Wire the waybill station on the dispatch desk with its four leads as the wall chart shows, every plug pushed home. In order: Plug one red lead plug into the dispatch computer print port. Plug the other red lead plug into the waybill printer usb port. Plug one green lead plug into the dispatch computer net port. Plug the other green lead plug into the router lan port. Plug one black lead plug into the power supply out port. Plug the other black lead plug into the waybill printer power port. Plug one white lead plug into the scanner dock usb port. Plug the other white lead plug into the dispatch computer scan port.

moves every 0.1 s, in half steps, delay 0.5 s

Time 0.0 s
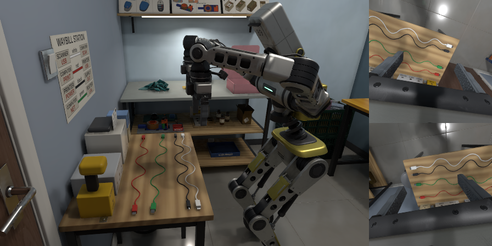C523 R505577524500600500517500402110e535534588 L511577442500600500518500402110e577534417

hold
B501500503
B502500512
B504500525
R500500497 B507500537
L500500497 B509500548
B511501557
R502500499 L503500497 B512501564
B513501569
B514501573
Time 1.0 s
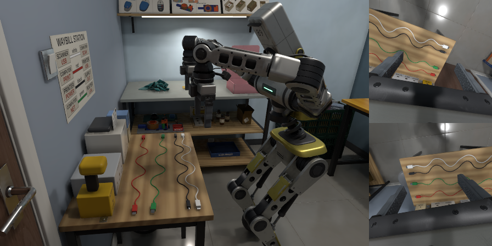C523 R504577517500600500523500403110e532534584 L514577436500600500523500403110e581534415

B514501575
B514501575
B513501572
B513501567
R500500500 B511500561
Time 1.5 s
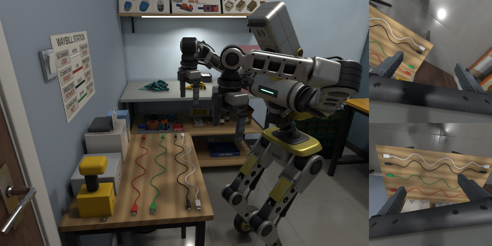C523 R503577484500600500548500412110e512534554 L534577409500600500548500412110e606535406

B510500553
B508500543
L498500501 B506501531
R498500501 B503500519
L498500501 B502500507
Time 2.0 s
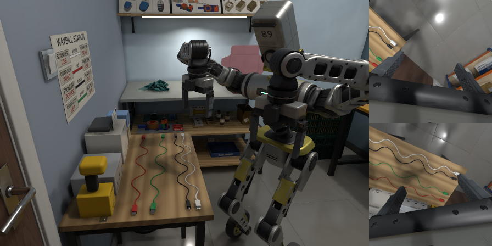C523 R510577454500600500568500426110e502534528 L559577389500600500568500426110e626535403

R497500503 L496500501 B502500495
L497500500 B504500482
B507500469
R498500501 L498500501 B511500458
R498500501 B514499448
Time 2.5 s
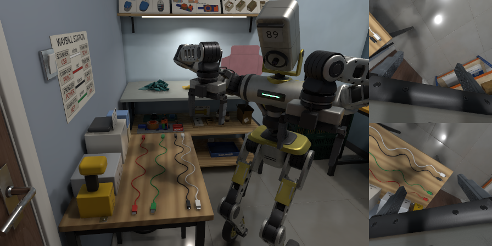C523 R516577440500600500576500435110e499534509 L573577381500600500577500436110e640535404

R498500501 L497500500 B516499440
B517499433
L498500501 B518499428
B518499425
R498500501 B518498425
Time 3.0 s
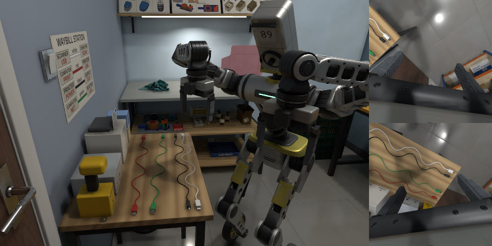C523 R504577449500600500567500426110e496534520 L553577383500600500568500426110e622535398

B518498427
B518499431
B516500437
R502500499 B513499446
B511499456
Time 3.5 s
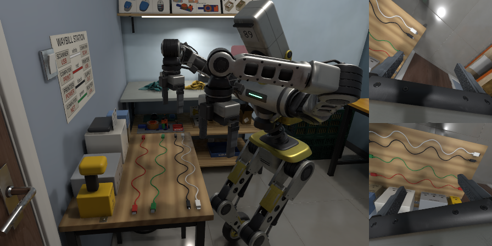C523 R484577470500600500547500412110e494534538 L515577395500600500547500412110e590534392

B508500467
R500500497 B505500478
L503500497 B502500490
R502500499 L503500497
hold
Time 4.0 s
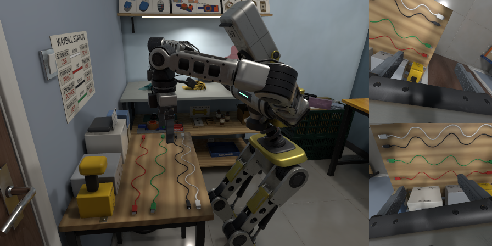C523 R470577496500600500523500403110e497535562 L481577416500600500524500403110e549534394

hold
hold
R494510508503508503494 L494510500497492503494
R488520513504520505484 L490520498495482504484
R482528521505528509500 L486528499493476504500
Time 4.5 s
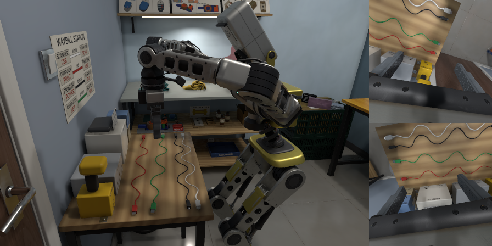C523 R469577500500600500519500402110e498535565 L476577419500600500520500402110e543535395

R478534527506532510490 L484534500490472506490
R477538528506534510500 L482538500489470509500
R477540525508536509490 L482538500491468508490
R477540525509536511500 L482540500490468506500
R476540527508534512490 L480540502490470506490
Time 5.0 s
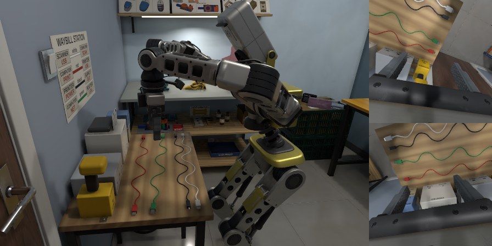C523 R467580502498600502509502400094e498535566 L475580419498600497528498404094e543535395

R476540527506534510500 L481540503491470508500
R476540524506536510490 L481542503489468509490e482500519
R476542524509536511500e496504490 L480542502489468509500
R477542525509534511490 L481540503491470508489
R477540523506534510500 L483540502491470508500
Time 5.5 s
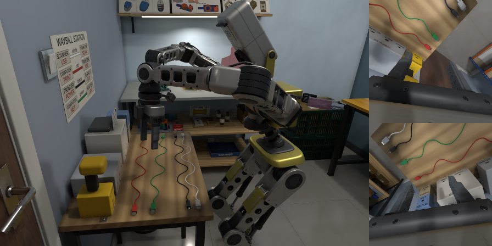C523 R460592511489599513473509404064e497537569 L469592419494599485558491419064e539537398

R479540524506534510490 L483542502490468506490
R480542523506534510500 L482540500490468506500
R480540523508536512500 L484540500491470508500e472528517
R482540521509536511500 L486540499489470509500e474530515
R482538521508534509500 L486540499488470508500e473526521
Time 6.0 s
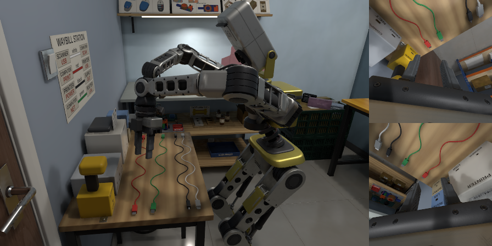C523 R454603517486596524441512420044e496540567 L464603420493596474580490441043e532538403

R482538521506534510500 L486538499490470506500e473530521
R483538520508534512497 L487538498491468508500e475538517
R487538519509534511500 L489536494489468509500
R487536519506536510500 L492536494489470509500
R489534521506536510500 L492534494490470506500
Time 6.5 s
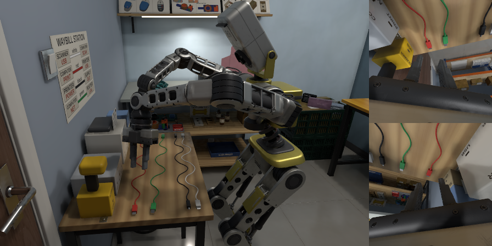C523 R449613523487593535419510442034e494544563 L460613420495593463593491465033e526543408

R490534519508532509500 L493534492490470506500
R492536518507524508500e492536497 L497536487494478505500e488534511
R495536518502514506500 L500536484497488503500e496534495
R496522514501506502500 L499522490e498526494
L500506497498500501500e500506497
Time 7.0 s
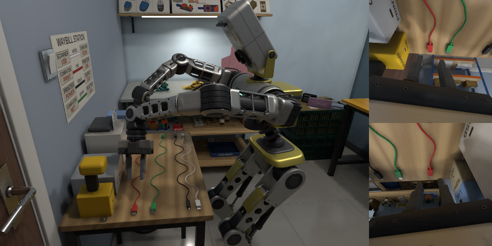C523 R445624529491589545404504474031e491550558 L457624418501589454600496495033e519552414

R500500500
hold
R501502502 L499502498
R499516508 L499516490
R499530517 L501530483500498500500
